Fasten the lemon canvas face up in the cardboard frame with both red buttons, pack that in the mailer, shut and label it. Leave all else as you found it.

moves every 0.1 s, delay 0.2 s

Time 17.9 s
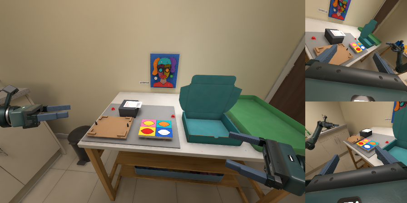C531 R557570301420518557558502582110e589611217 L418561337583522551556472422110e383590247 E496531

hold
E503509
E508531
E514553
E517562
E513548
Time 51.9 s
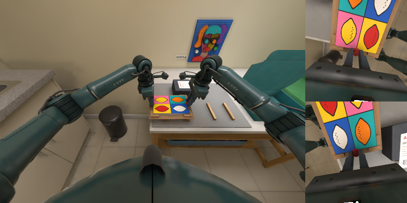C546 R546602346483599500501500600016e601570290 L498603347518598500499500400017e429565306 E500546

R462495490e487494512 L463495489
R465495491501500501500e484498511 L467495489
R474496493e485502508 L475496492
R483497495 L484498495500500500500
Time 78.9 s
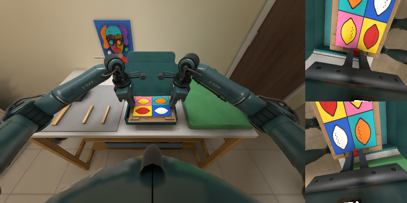C546 R524599339483599500501500600016e590567298 L476599340517598500500500400017e408566298 E500546

R498501525 L499502524
R497503528500499500500 L498504527
R498508523 L499508522
R499513515 L500513515
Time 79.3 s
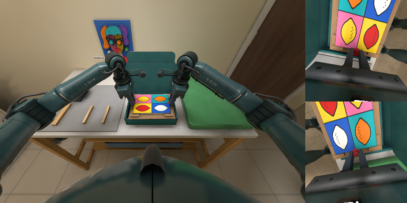C546 R523599345483599500501500600016e587566300 L475600346517598500499500400017e410564300 E500546

R500520508 L501520508
R500525504 L501526503
R500528501 L501529501
R500528500 L501528500
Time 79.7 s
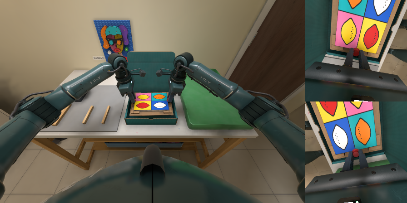C546 R522604352483599500500500600016e584566302 L474605353517598500500500400017e413565301 E500546

R500523500 L501522500
R500516500500500500510 L501516500500500500510
R500508500 L501509500
R500504500
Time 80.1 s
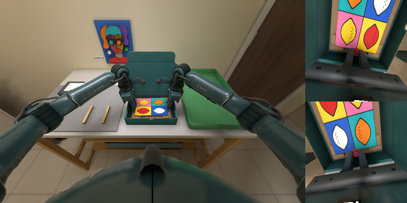C546 R522616352483599500500500600016e583570300 L474616353517598500500500400017e413569299 E500546

R501500501 L500501500
R501494500500500500508 L500496500500500500508
R502483501 L499483501500500501500
R503472501500500499500 L497472501
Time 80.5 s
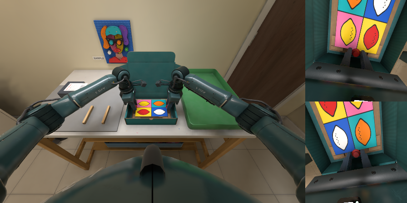C546 R522618353483599500500500600026e583571300 L475619353518598500499500400027e414570299 E500546

R505461503500500498500 L496461502500499502500
R507454504500500497500 L495454503500499503500
R508450506500500497500 L494450504500500504500
R509449507500500497500e499466511 L493449505500500504500
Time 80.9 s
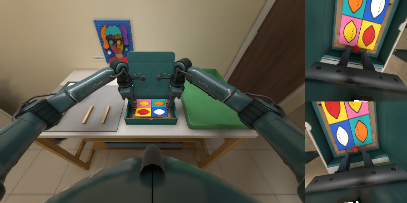C546 R523607353484599500500500600034e584566302 L474608354516599500500500400035e413565301 E500546

R512450510500500497500e503456510 L490450509e500461510
R515452513e505451507 L487452512499500501500e497455508
R517453516e503453504 L483453516499500501500e498454505
R517455519500501500500e498459502 L483455518e503461504
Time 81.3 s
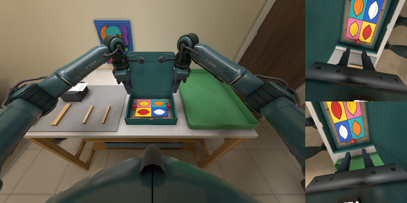C546 R527585357489599500499500600034e584551306 L471586356511599500500500400035e414552305 E500546

R516460523 L485462523
R512467527 L487470528e517471504
R508478529500500499500 L489481531e524475506
R504486528 L492489531
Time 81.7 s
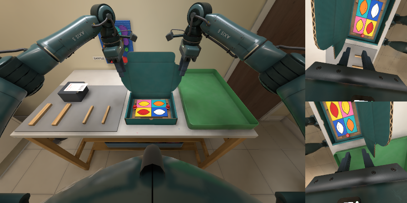C546 R534567365489599500500500600034e583534308 L464567365511599499500499400035e416536308 E500546

R502493520 L497496523
R501499511 L499500515
R501501505
L500501502
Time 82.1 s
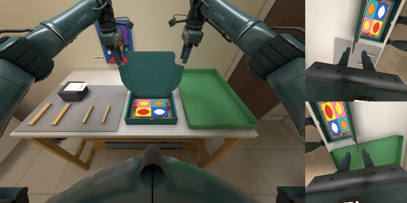C546 R536560375489599500500500600034e571526310 L461561375511599499500499400035e427527310 E500546

hold
hold
R500505499 L501505499
R500510498 L501510499
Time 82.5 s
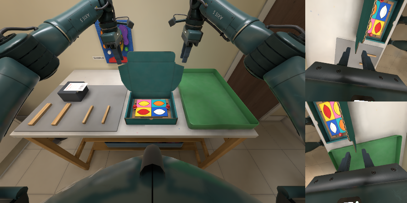C546 R536560377489599500500500600034e569526310 L460561378511599500500500400035e429526311 E500546

R501515498 L500515499
R501517499500500500465 L500517500500501500465
R500514500 L500513500
R500508500 L500507500
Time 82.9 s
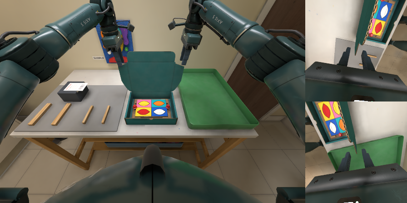C546 R537563376489599500500500600034e572528310 L461565378511599500500500400035e428528310 E500546

R500502500
L500501500
R500500500500501500500 L500500500500499500500
R500500499500503500500 L501500499500497500500
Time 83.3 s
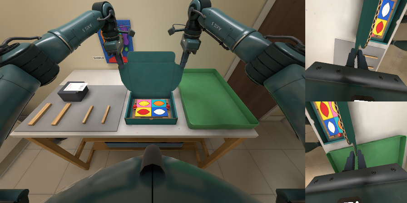C546 R537567376489599500500500600005e573531310 L461569378510599499499500400005e427531311 E500546

R499500497500509500500 L501500497500490500500
R499501495500517501500 L501500495501482500500
R498501493501523501500 L502500492501477500500
R497501492502526501500 L503500491501474499500
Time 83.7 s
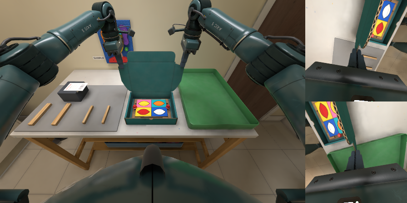C546 R537567376490599501506500600002e574531310 L461569377510599500506500400002e425531310 E500546

R496502491503527502500 L504501490502473499500
R495502490503528503500 L505501490503472499500
R494503490504528503500 L506501489503472498500
R494503490505528503500 L506502489503473497500
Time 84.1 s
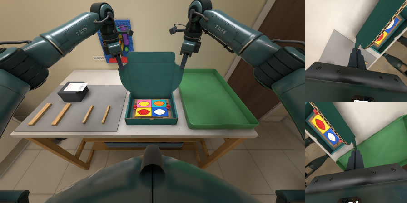C546 R536567372491599506541498591002e580533309 L461569374509599506541502409002e418533308 E500546

R493504489505527504500 L507502489504473497500
R493504489506527504500 L508503488505473497500
R492505489507527505500 L508504487506473496500
R492506487508526505500 L508505486507474496500
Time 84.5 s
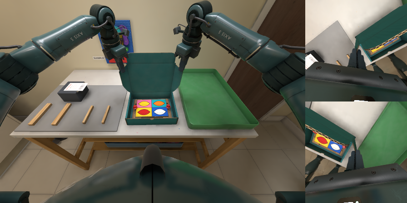C546 R534567368493599514570495571002e586535307 L463569369507599513570504429002e412535306 E500546

R492507486509525506500 L508506485509475495500
R491508484511524507500 L508507484510476494500
R491510482513523508500 L508510482513477493500
R492512480516520508500 L508512480515479493500
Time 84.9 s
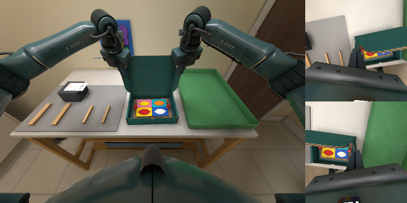C546 R531569361496596528594494533002e591538305 L466571363504596528594506467002e406537303 E500546

R493516478518516507500 L506516477517483493500
R494518477520512506500 L505520476519487494500
R495521477521507505500 L503523476520492495500
R496522478521503504500 L502524478520497496500
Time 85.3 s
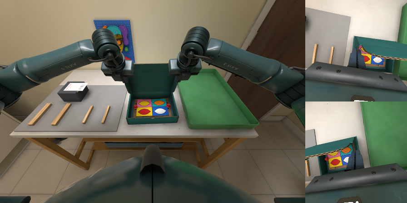C546 R529574353500587550600499502002e597544301 L468575354500586550600501498002e400542300 E500546

R497519482517500502500 L502521483516499498500
R498514487512499501500 L502516488511500499500
R498507494506499500500 L502509494
R498502498502499500500
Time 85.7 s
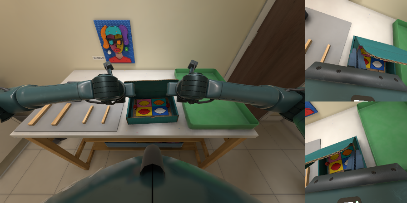C546 R528583344501569573600505494002e601553297 L469583345499568574600496506002e395551295 E500546

L501502499
hold
R498500501 L501502500499501500520
hold
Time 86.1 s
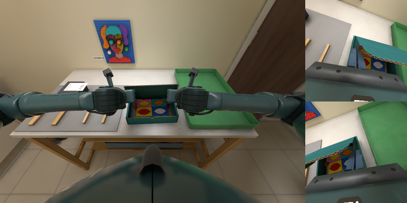C546 R528585342501565576600505494002e602555296 L469585343499564577600495506002e395553294 E500546

hold
L501501500
hold
hold
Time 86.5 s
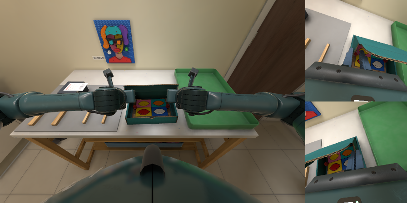C546 R528585342501565576600505495002e602555296 L469586343499564577600495505022e395553294 E500546

hold
L500499499
L499498497
L497493491
L494489487
L485490488500500499500
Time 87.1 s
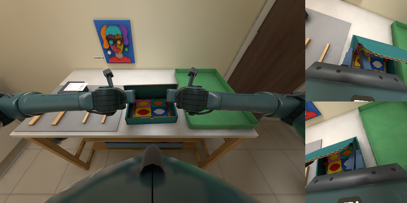C546 R528585342501565576600505495002e602555296 L469585343499565576600495505022e395553294 E500546

L479494492498500497510
L480496497493501491500
L486496501488501484500
L492494503485501478500
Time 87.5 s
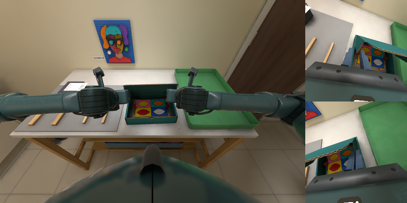C546 R528584342500565576600505495002e602555296 L464581338501565576600493505023e389551289 E500546

L496493503483502475500
L497492503482502473500e482492473
L497492503481502473500e484493476
L497491503482502473500
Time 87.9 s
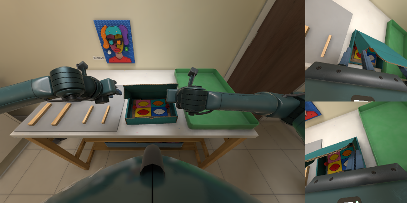C546 R528584342500565576600505495002e602555296 L459579339523576561594466507032e378548277 E500546

L498490503482502473500
L500490502482502473500
L504492500482502473500
L508494497481502473500
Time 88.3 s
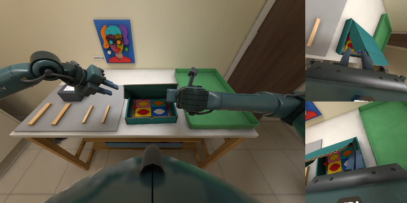C546 R528584342500565576600505495002e602555296 L458575340555574539574435519032e373546269 E500546

L511496495481502473500
L513496495482502473500
L513496495482502473500
L512495495482502473500
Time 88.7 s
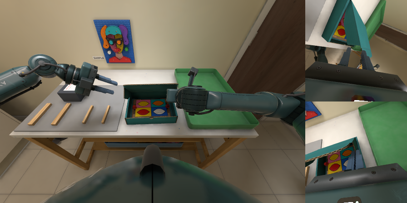C546 R528584342501565576600505495002e602555296 L461572340582554520544419538032e373550267 E500546

L511495495482502474500
L511495496483502475500
L512495498485501478500
L516497499490501485500
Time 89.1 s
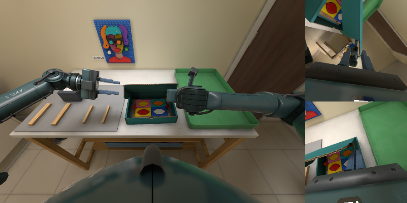C546 R528584342501565576600505495002e602555296 L466570338597522508513420559032e376559268 E500546

L519498500495501493482
L519499500
L517500500
L510500501
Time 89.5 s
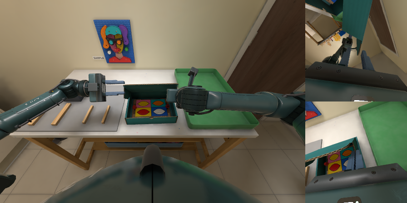C546 R528584342501565576600505495002e602555296 L471569337600501505497429570032e380567270 E500546

L504501500
hold
hold
hold
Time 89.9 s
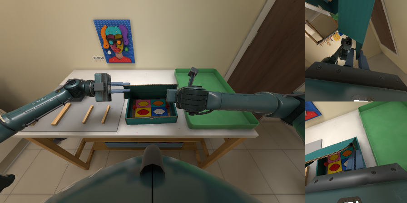C546 R528584342501565576600505495002e602555296 L477569338600500504497429571015e382568272 E500546

L500500500500500500486
hold
hold
hold
hold
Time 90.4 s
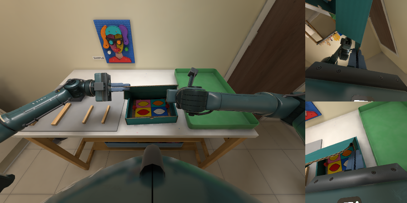C546 R528585342501564577600505495002e602555296 L477568338600500505496429571003e382568272 E500546

hold
R500499500500500500520
hold
hold
hold
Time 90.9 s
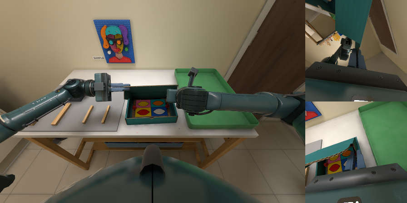C546 R528584342501564577600505495011e602555296 L477569338600500505497429571002e381568272 E500546

hold
hold
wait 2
R501497496 L500502500502500500500
R503493491 L500502499506500500500
